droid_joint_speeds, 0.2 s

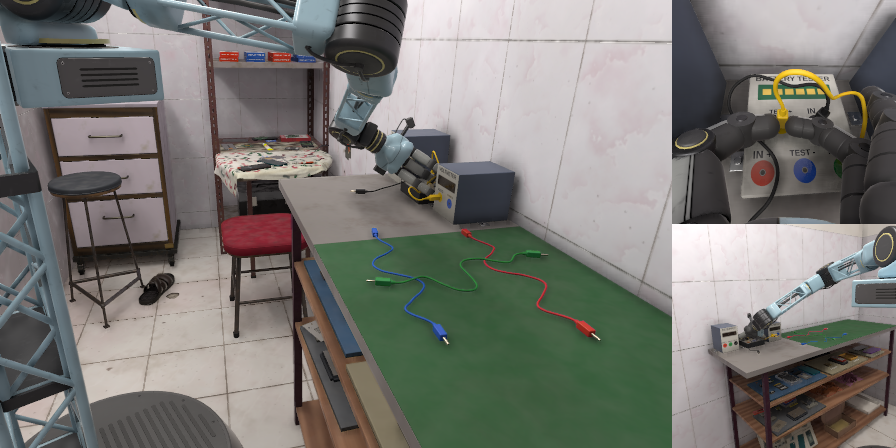R joints 48 96 61 102 16 -75 20, 871 -129 897, 74 -41 -53, -48 -88 2, 5, tips 0 -17 157, 30 90 178, 0 11 160, -30 113 166. Torso joints 686. Camera -100 -922 1242, 58 72 -37, 78 -62 2

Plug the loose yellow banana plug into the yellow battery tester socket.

[0.00, 0.00, 0.00, 0.00, 0.00, 0.00, 0.00, 0.84, 0.000, -0.096, 0.039, 0.000, 0.000, 0.000, 0.000, 0.017, 0.008, 0.000, 0.000, 0.000, 0.001]
